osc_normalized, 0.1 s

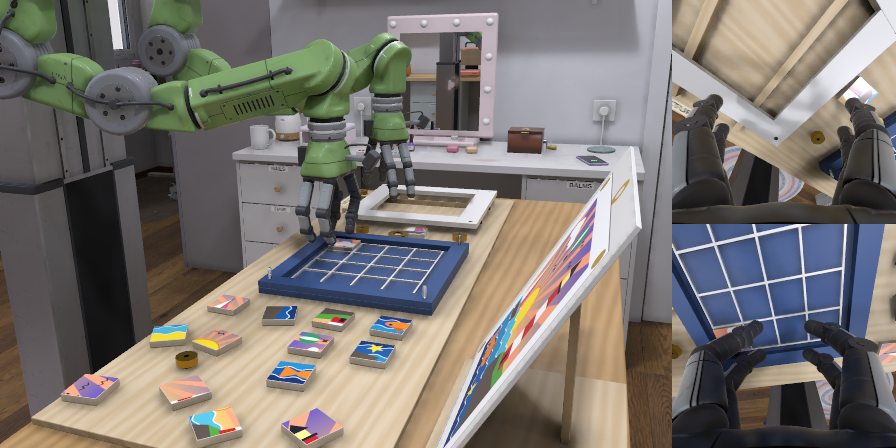R 455 -38 82, 0 1 -100, -14 -99 -1, 43, tips 18 -30 147, 18 30 146, -18 30 147, -18 -30 147. L 453 277 85, 0 -1 -100, 64 -77 0, 126, tips 18 74 147, 18 -74 147, -18 -74 147, -18 74 147. Base. Camera 847 -983 400, -36 89 -29, 93 37 -3

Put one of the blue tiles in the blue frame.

[0.023, -0.177, -0.005, 0.003, 0.001, -0.060, 0.31, 0.000, 0.000, 0.000, 0.000, 0.000, 0.000, 0.000, 0.000, 0.000, 0.000, 0.000, 0.000, 0.000, 0.000, 0.000, 0.000, 0.000, 0.000, -1.00, 0.000, 0.000, 0.000, 0.000, 0.000, 0.000, 0.000, 0.000, 0.000, 0.000, 0.000, 0.000, 0.000, 0.000, 0.000]
